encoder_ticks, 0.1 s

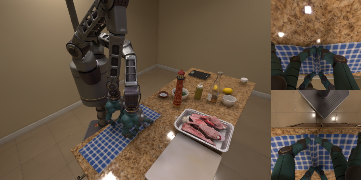R joints 18 43 -33 140 -43 -10 -43, 271 -423 939, -6 5 -100, 70 71 -1, 16, tips 0 -37 231, 37 164 206, 0 8 234, -37 164 207. L joints -39 106 53 48 -75 75 133, 397 -556 940, -5 5 -100, -71 -71 0, 0, tips 0 18 232, 37 -163 208, 0 -10 235, -37 -162 208. Torso joints 323. Camera 466 -1155 1679, -4 84 -53, 100 1 -6
2248,2539,1672,3641,1556,1936,1563,16,0,-37,231,37,164,206,0,8,234,-37,164,207,1605,3259,2648,2600,1193,2896,3564,0,0,18,232,37,-163,208,0,-10,235,-37,-162,208,323

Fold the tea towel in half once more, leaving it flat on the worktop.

2260,2543,1678,3638,1552,1931,1562,14,0,-34,231,37,162,208,0,3,232,-37,163,208,1602,3262,2647,2594,1192,2896,3563,0,0,-1,224,37,-152,216,0,18,221,-37,-152,216,323
